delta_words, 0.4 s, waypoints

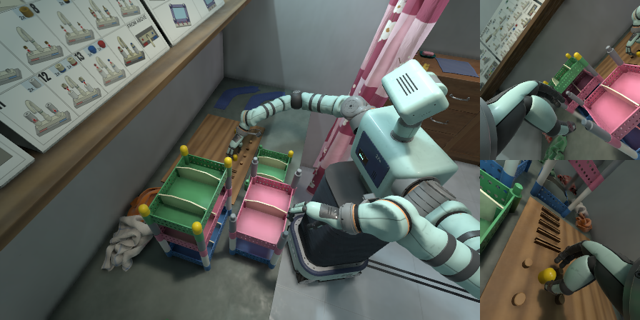R 1 882 796, 0 100 0, -75 0 -66, 36, tips 12 15 105, 20 64 106, 5 64 106. L 175 546 264, -28 96 8, 90 29 -34, 38, tips 12 -14 104, 20 -65 105, 6 -65 105. Base. Camera 935, 2 76 65, 100 -3 0

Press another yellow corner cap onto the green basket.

R down 27 near 1 tipaway 0 close 15t501509500i500493500m500493500 L right 0 open 1t500500500i500500500m500500500 B500500500
